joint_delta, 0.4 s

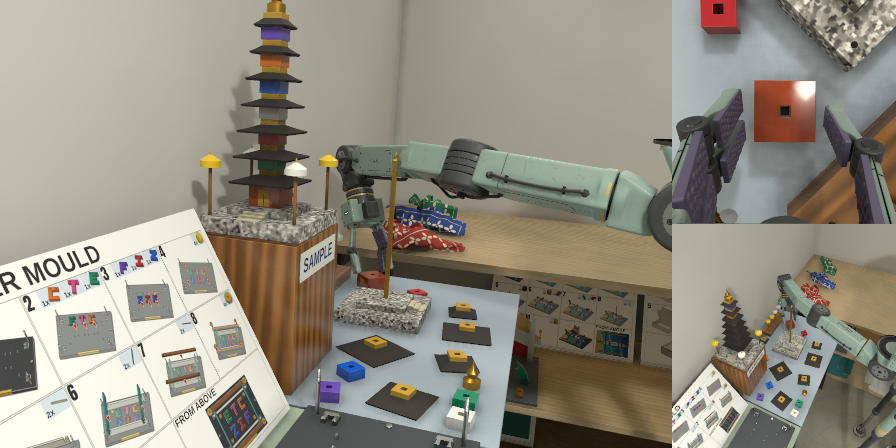R joints 5 96 112 32 69 109 2, 811 -179 54, -34 25 -91, 59 81 0, 62. Torso joints 608. Base. Camera 300 1048 427, 43 -88 -21, -89 -45 5

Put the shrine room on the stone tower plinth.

R504482504490506486504494 B500500500
